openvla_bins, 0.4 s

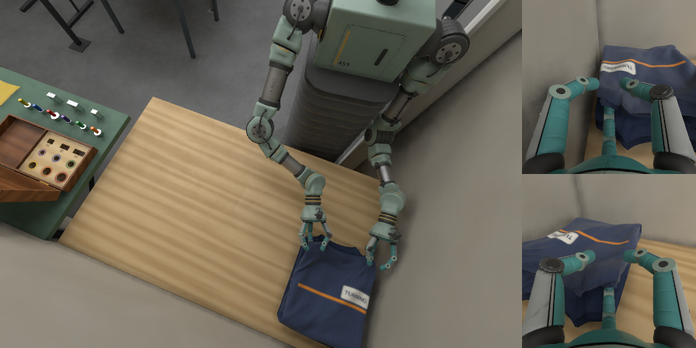R 192 264 864, -2 99 -14, -88 5 47, 47, tips 0 -31 147, 27 16 146, -27 15 146. L 410 322 855, -34 93 -12, -83 -36 -43, 35, tips 0 26 147, 22 -12 146, -22 -12 146. Base. Camera 1822, 4 -33 -94

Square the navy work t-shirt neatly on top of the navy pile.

128 128 128 128 128 128 84 128 128 128 128 128 128 128 128 128 125 126 129 128 128 128 79 128 128 128 128 128 128 128 128 128 128 128 128
